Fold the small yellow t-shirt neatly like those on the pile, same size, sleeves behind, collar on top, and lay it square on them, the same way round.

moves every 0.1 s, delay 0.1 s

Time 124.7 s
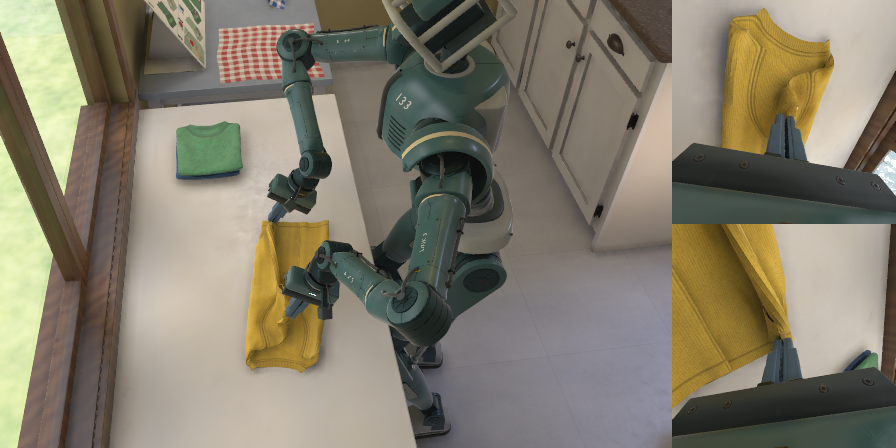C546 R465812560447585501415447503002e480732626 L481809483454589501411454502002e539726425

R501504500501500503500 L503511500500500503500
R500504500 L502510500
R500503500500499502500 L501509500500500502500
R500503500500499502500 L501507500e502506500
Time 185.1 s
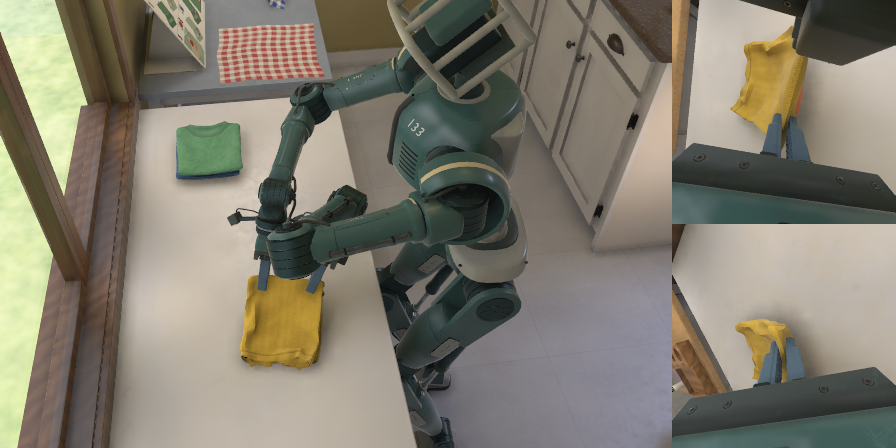C546 R465799497485586452502549587008e489749597 L491801496461581456502549587008e487724457

R498477493506500500500 L499478494506500500500
R498477493507501500500 L499478493507500500500
R498477494508500500500 L498477493507500500500
R497477495508500500500 L498478494507500500500
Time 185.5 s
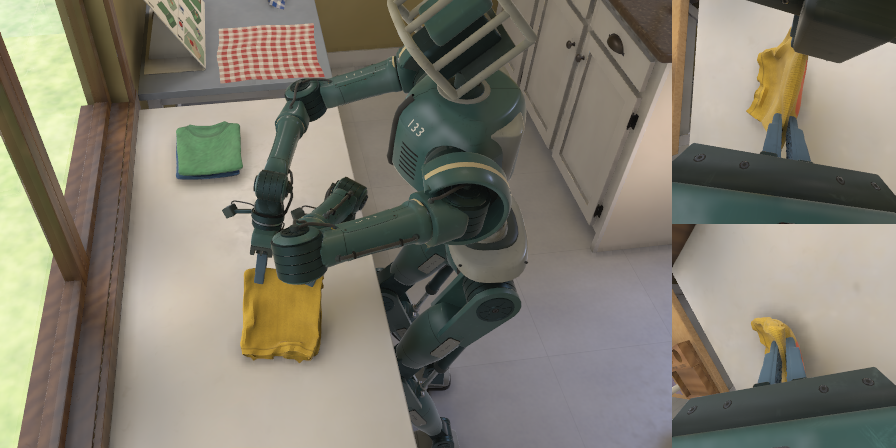C546 R465790494485590460503541591008e487742590 L491791493461585464502540591008e491716447

R496477496508500500500 L497478497508500499500
R496478498508500500500 L497478498508500499500
R496477499507500500500 L497478499507500500500e515485481
R495477500507500500500 L496477500507500500500e516485482
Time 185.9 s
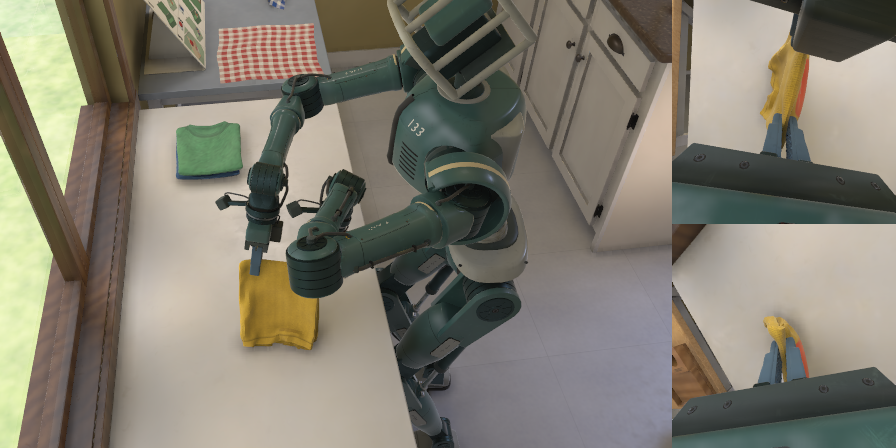C546 R464780492485595471502530596008e485733582 L489781491462589474503530596008e498710436

R494477502508500499500 L495477502508500499500
R493478502508501499500 L495478502508500499500
R493479502508500500500 L494480502508500500500
R493481503508500500500 L493482503508500500500
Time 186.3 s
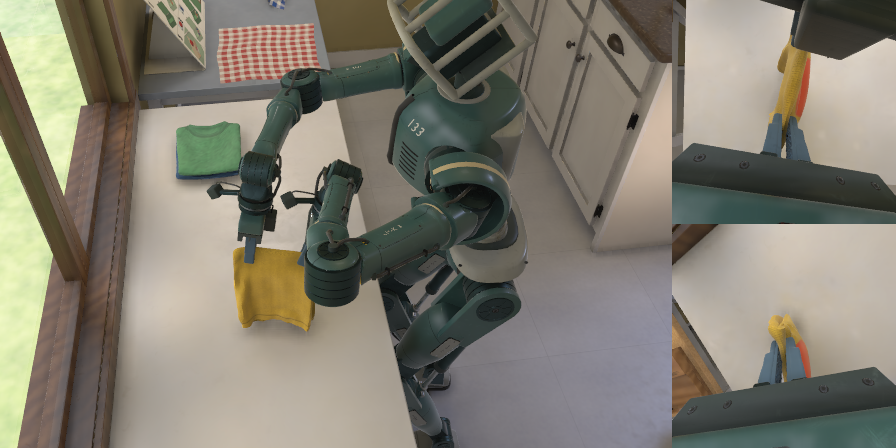C546 R461770493486597482503519598008e486725576 L487772492462591484503519598008e505705428

R491483506508500500500 L491484505508500500500
R489485509508500500500 L490485509508500499500
R487486515509500500500 L488486515509500499500
R485486520509500500500 L486487520509500500500
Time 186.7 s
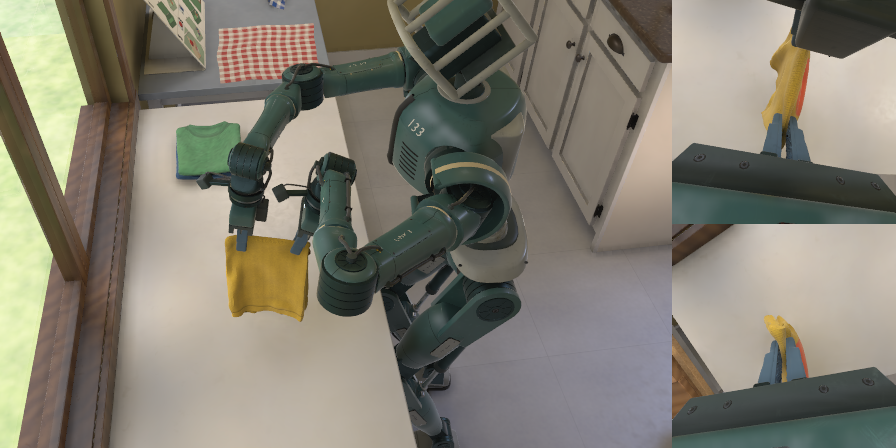C546 R458763495486599493502507600008e487718571 L484765494462592495503507600008e510703423

R483488525509500500500 L484489524509500500500
R483489528509500500500 L484490528509500499500e489495513
R485491529509501500500 L486492529508500499500
R488494529508501500500 L489493530507500500500
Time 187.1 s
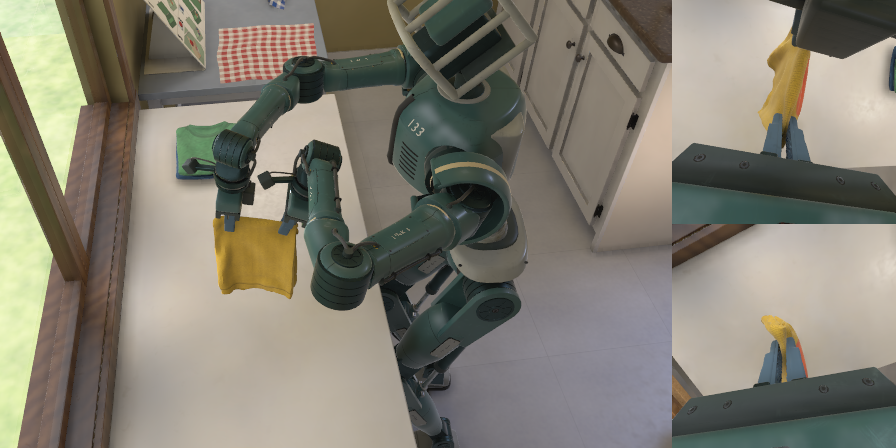C546 R451758505487599506502494600008e487713571 L477760504463593507503494600008e507702426

R491497529507500500500 L492496529507500500500
R494498528506500500500 L494498528506500500500
R496498527505500500500 L496499527505500500500
R496499527505500500500e497494517 L496499527505500500500
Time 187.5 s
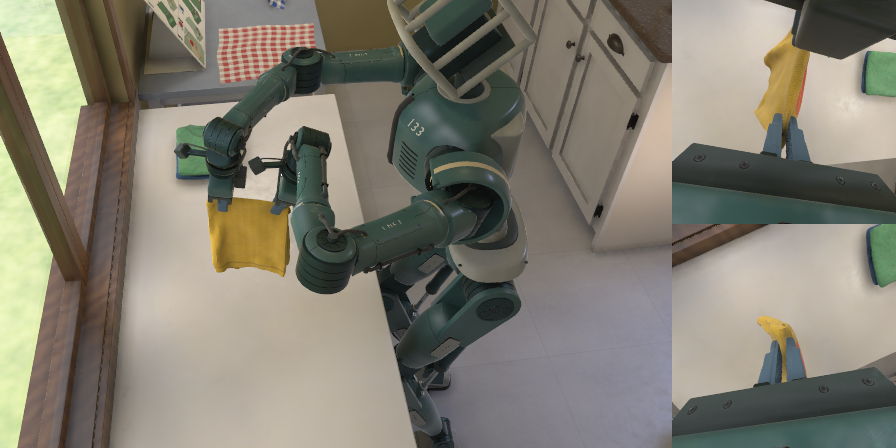C546 R447756517487598516503484599008e486711576 L473757516463592515503485599008e501702433

R495499527505500500500e498490516 L496500528505500500500
R495499527505500500500e499492518 L497500528505500499500
R496499528505500499500e499495518 L497500528505501499500
R496500528504500499500e499493517 L497500528505501500500
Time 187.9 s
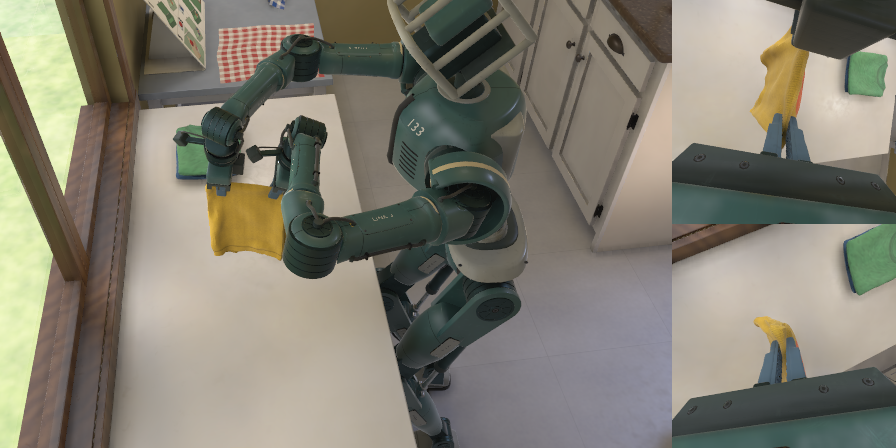C546 R445756528486596523503478597008e485708584 L471757528463591521502478598008e496702442

R496500527504500500500e501489518 L496500526504500500500
R497499525503500500500 L497499525503500500500e492498518
R497499523503501500500 L498499523503500500500
R497499521 L498500521
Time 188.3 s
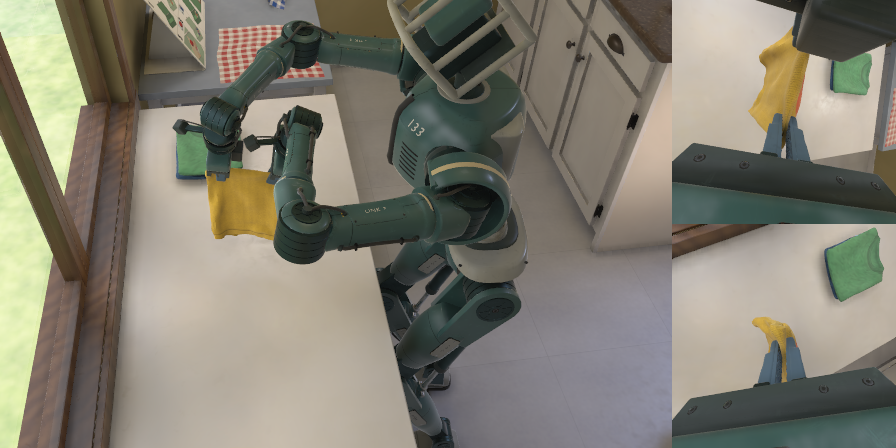C546 R443756540487595528502473596008e484705592 L469757539464589527503472596008e492703450

R497500519502500500500 L498501518502500500500
R498500517 L498500517
R498500514 L498500514
R498500512501500500500 L498500512501501500500
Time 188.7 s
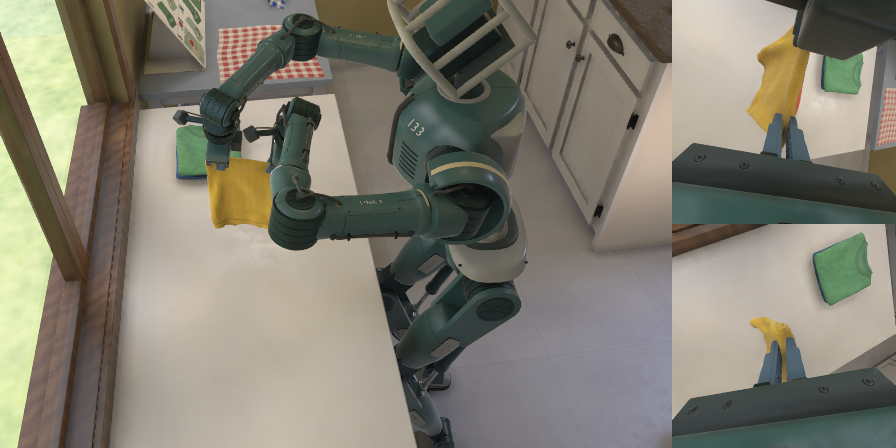C546 R442756548487595530503470595008e485705599 L468757547463589529503470595008e489703457

R499500510 L499500509
R499500507 L500500507501500500500
L500500504
R500500501
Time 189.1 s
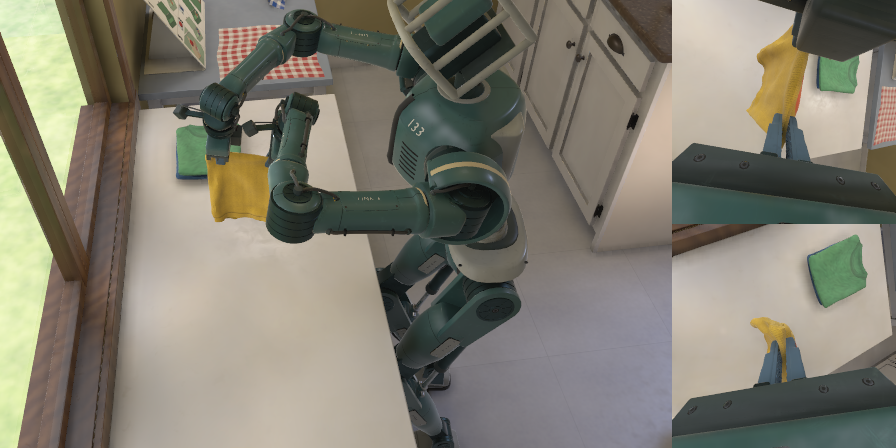C546 R441755552487594530503470595008e485705602 L467757551464588530503470595008e488704461

R500500500
hold
hold
hold
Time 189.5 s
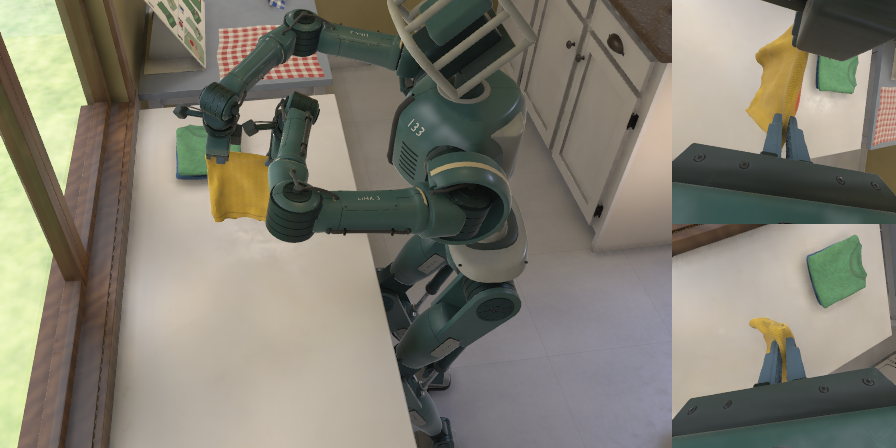C546 R441756553487594530503470595008e485705602 L467757552463588530503469595008e488704461

hold
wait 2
B500499501
B501495502
B502491503
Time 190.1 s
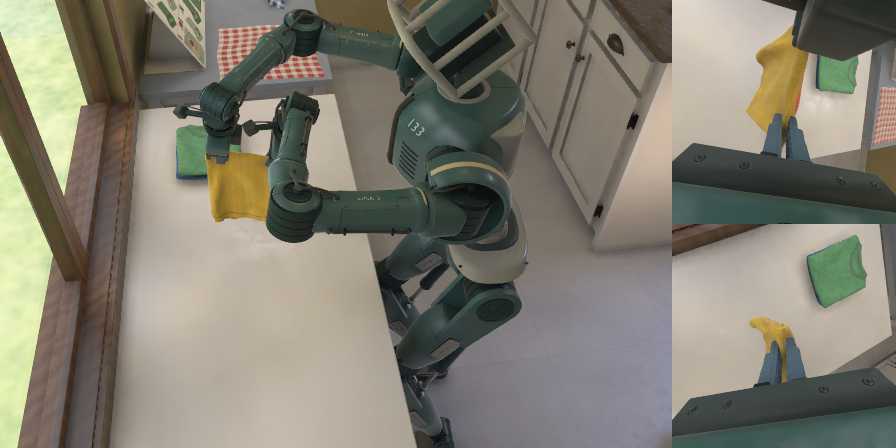C546 R441756553487594530503470595008e485705602 L467757552463588530503469595008e488704461

B503487504
B503483505
B504480506
B505477507
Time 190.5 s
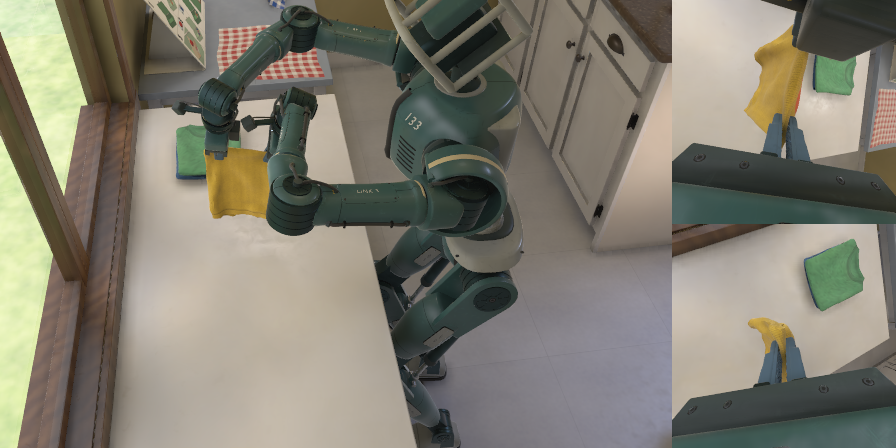C546 R439756557486594530502470595008e483705606 L465757556463588529502469595008e488704465

B505473508
B506470509
B506468510
B507467511
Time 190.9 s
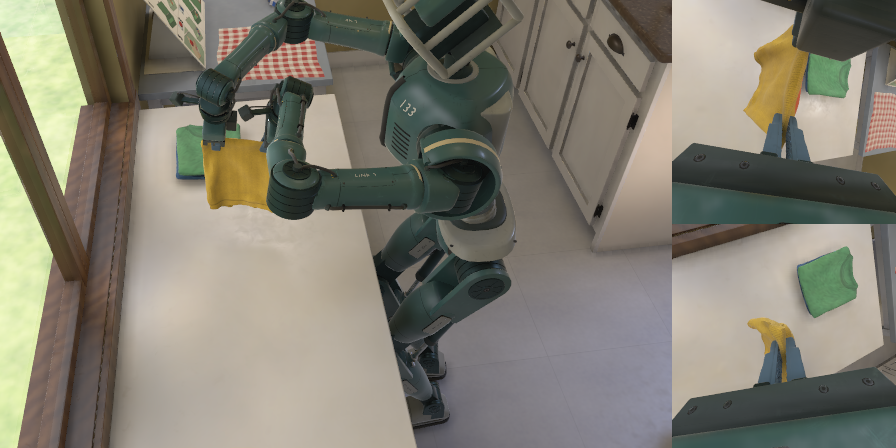C546 R436755566486594530499470595008e479705615 L462757566462588528499469595008e487704474

B507465511
B507463511
B508462512
B508461512
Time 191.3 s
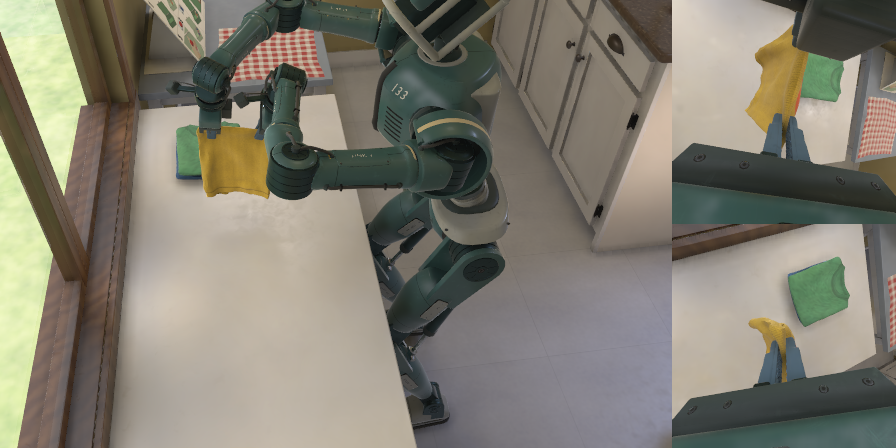C546 R432756576485594529496470595008e473705627 L458757577461588527496469595008e486704486

R499500500501500500500 L500500500 B508461512
R500500500 B508461512
B508462512
B507462512
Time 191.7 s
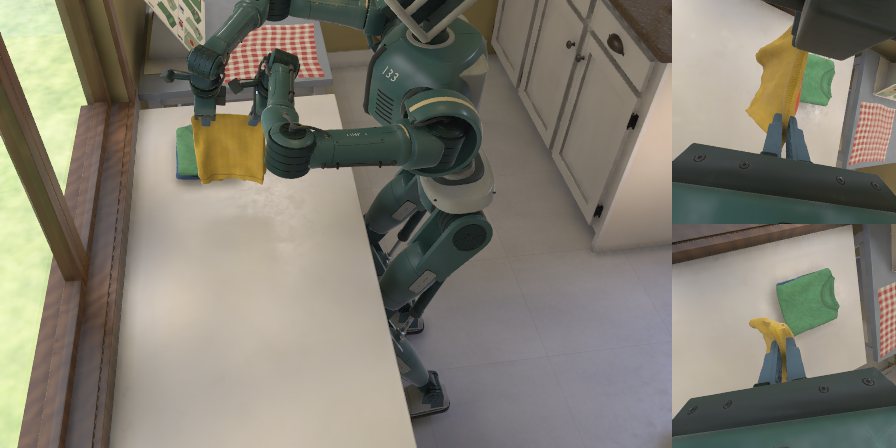C546 R427756588484594529493469595008e466705640 L453757590460588526493469595008e484704500

B507464512
B507466511
B507468510
B506470509
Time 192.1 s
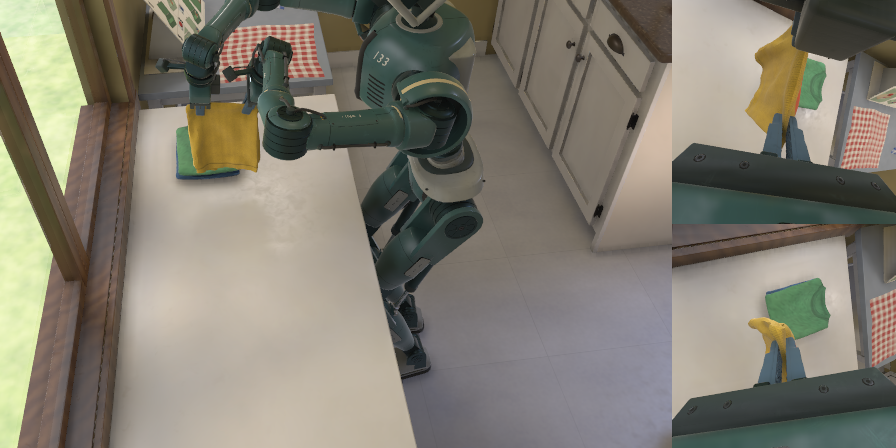C546 R422756598483594529490469595008e460705652 L448757601460588524490469595007e482704512

B505473508
B504476507
B504479507
B504483506
